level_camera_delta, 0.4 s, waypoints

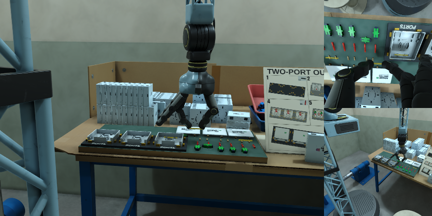R 114 253 943, 1 100 9, -99 0 12, 21, tips 0 -24 175, 30 117 164, 0 21 178, -30 117 164. Base. Camera 339, 0 21 98, 100 -1 0

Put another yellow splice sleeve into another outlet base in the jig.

R346500502512500498485t500502499i500501499m500497499r500502499 B500500500
